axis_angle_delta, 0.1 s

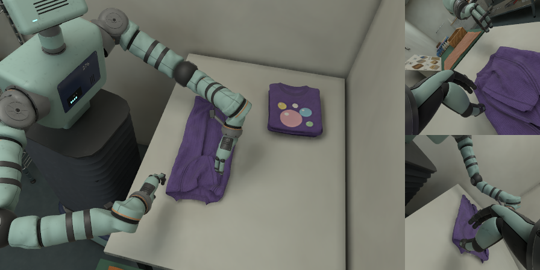R 464 -155 86, -1 38 -92, -3 92 38, 35, tips 12 15 104, 18 63 105, 3 64 105. L 603 25 73, 0 0 -100, -15 99 0, 35, tips 12 -16 104, 18 -63 105, 4 -63 105. Base. Camera 820 -559 1018, -27 55 -79, 90 44 0

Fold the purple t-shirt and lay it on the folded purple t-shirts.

right position: 0.0 0.0 0.0; gripper: 3.6; thumb: 0.0 0.0 0.0; index: 0.0 0.0 0.0; middle: 0.0 0.0 0.0
left position: -0.6 1.5 0.1; rotation: -0.21 0.57 0.79 1.0; gripper: 3.6; thumb: 0.0 0.1 0.0; middle: 0.0 0.0 0.0
base: 0.0 0.0 0.0
